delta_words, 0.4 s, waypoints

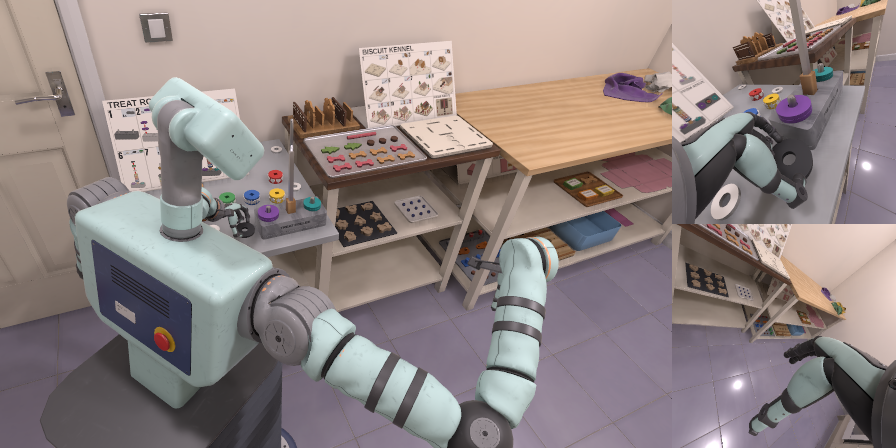R 396 675 599, 0 100 0, 53 0 85, 81, tips 13 -10 103, 18 89 104, 3 90 105. L -202 887 977, 44 89 -8, -19 1 -98, 33, tips 13 -8 97, 13 -69 95, 5 -37 55. Base. Camera 942, 5 65 75, 100 -8 0

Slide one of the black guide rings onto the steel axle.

R away 1 tipaway 0t500500500i500500500 L left 34 up 75 away 44 cw 10 close 15t501480496i502518494m500499498 B500500500
